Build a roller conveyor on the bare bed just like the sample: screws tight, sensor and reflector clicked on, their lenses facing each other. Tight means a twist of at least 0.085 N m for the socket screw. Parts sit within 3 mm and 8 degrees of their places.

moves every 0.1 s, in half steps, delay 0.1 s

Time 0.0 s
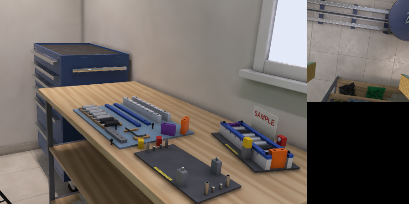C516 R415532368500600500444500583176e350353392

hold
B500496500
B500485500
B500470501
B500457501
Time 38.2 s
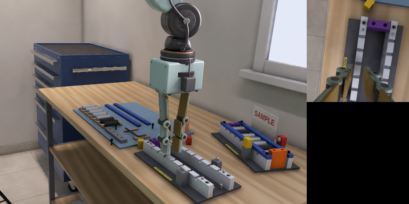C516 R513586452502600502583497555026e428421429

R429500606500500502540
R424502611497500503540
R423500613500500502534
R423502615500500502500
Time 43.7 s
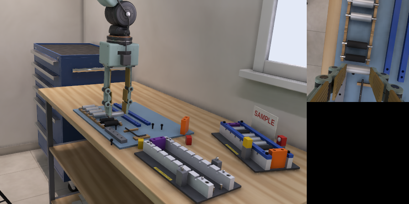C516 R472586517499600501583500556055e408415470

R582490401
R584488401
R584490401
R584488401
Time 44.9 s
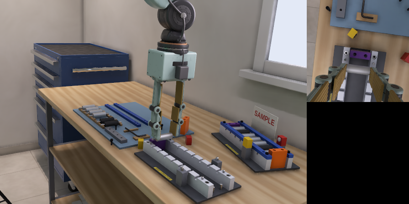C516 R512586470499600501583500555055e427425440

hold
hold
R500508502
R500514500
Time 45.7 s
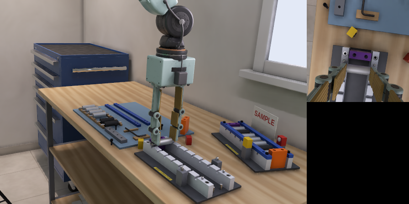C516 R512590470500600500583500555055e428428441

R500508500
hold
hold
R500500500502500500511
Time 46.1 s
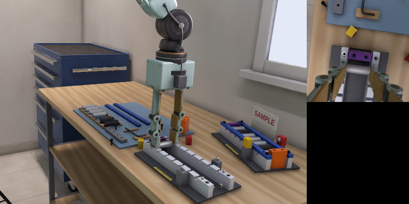C516 R512592470500600500583500555055e428429441

hold
hold
hold
hold
hold
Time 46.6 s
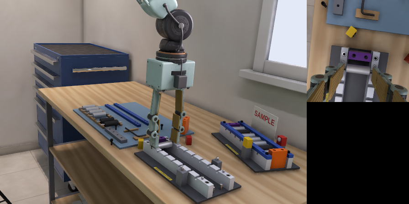C516 R512592470500600501583500555066e428429441

R498480501
R495462505
R484458517
R469472536498500500503
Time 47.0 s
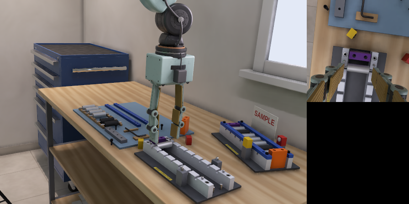C516 R510586471500600501583499555066e426424441

R446490563498500501503
R425498587500500502503
R414506598
R409508603
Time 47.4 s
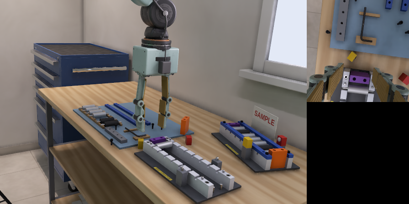C516 R496585488500600501583499555069e419418453

R408504605
R406504605500500502500
R407506603
R411506602
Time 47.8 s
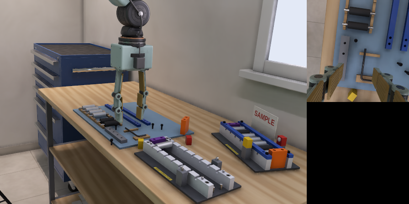C516 R479586507501600500583499555069e411415465

R423508588
R437512571
R460520544
R481524520
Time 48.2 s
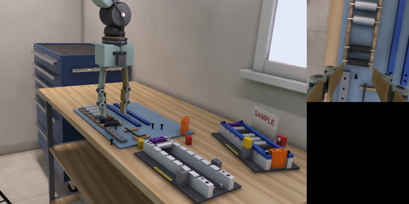C516 R463589525501600499583500555069e401415480

R495516505
R500506500
hold
hold
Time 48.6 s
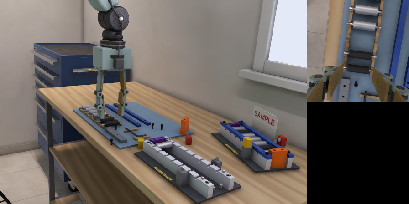C516 R462591526500600500583500555069e402416480

R500514500
R500526500
R502532500
R502522500
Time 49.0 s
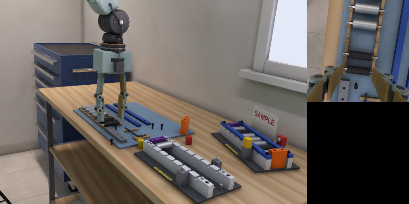C516 R462596526499600500583501555069e403420481

R500512500
hold
hold
R500498500500500498475
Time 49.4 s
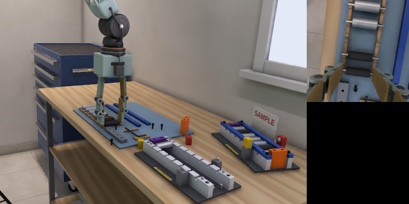C516 R462597526500600500583500555069e403421481

hold
R500500500500500500500
hold
hold
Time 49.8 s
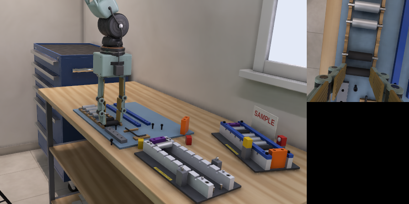C516 R462597526500600500583500555055e403420481

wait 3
R500482498
R503464495
R514456483
R528462468
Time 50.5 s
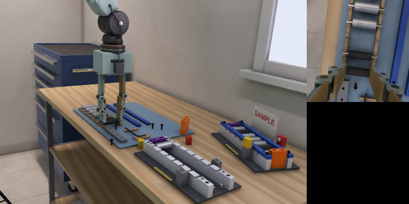C516 R463593525500600500583500555055e402418480

R551476442
R569482420
R582488407
R586488402
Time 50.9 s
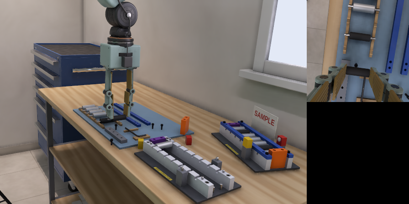C516 R472587514500600500583500555055e407415471

R586486400
R586488400
R586488400
R586488400499500498500
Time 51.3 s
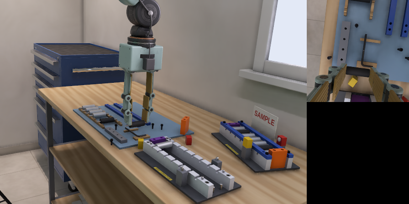C516 R493584491499600501583500555055e419417452

R584488401
R580488406
R566500423
R551514442
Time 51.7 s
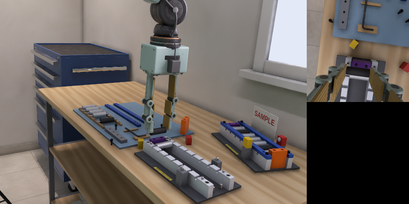C516 R510582470498600501583501555055e426423439

R531524466
R512526486
R501518496
hold
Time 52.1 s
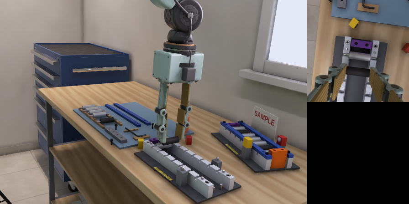C516 R515587464499600501583500555055e429427436

R500498502
R500500502
hold
hold
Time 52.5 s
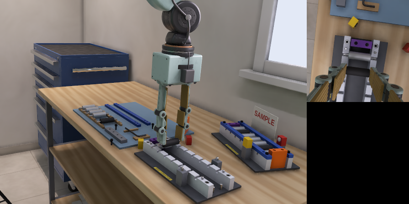C516 R516587464500600500583500555055e429427437

R500508500
R500516500
R500520500
R500516502
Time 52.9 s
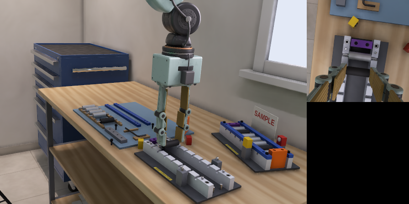C516 R516589464500600500583500555055e430429437

R500516502
R500516500
hold
R500502500
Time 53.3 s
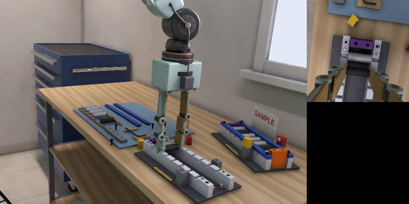C516 R516592464499600500583500555055e430431437

hold
hold
R500500500500500500511
hold
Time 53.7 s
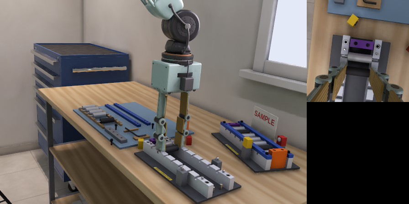C516 R515592464500600500583500555055e430431437

hold
hold
hold
hold
R500482500
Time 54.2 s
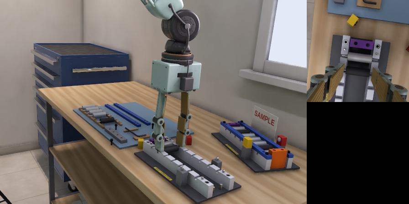C516 R516592464500600500583500555066e430431437

R497464503
R488458516
R474470531500500502503
R455486557500500502503
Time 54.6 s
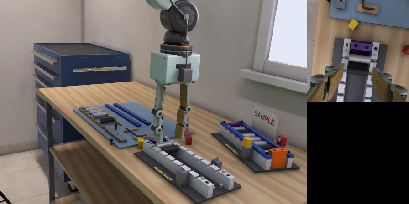C516 R513585467500600501583500555066e427424439

R435496579500500502503
R423504595
R418502601
R417502603
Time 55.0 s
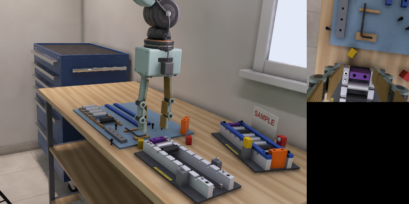C516 R498585486500600500583500555069e420419451

R417504603
R417504603
R416504601
R418504601
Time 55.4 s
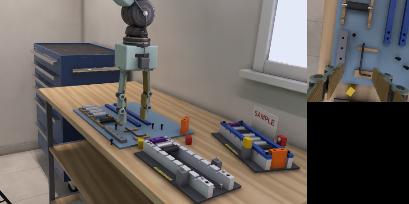C516 R483586505500600500583500555069e413416463

R418506601
R417504603
R418504601
R418504599502500500500
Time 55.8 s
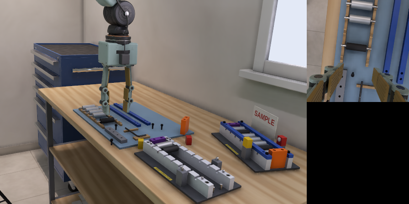C516 R465587526500600500583500555069e403415477

R421504596
R432506584
R447512567
R468520539
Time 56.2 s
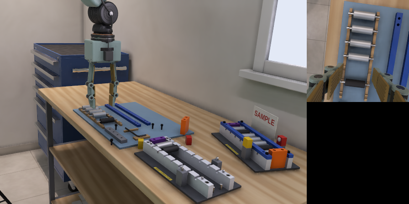C516 R448588547501600500584500555069e391416493

R486522517
R497514503
hold
hold
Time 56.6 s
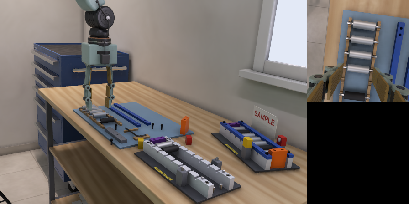C516 R446591549500600500583500555069e390418495

R500500498500500500500
hold
R500500500
R502502500
R502514500
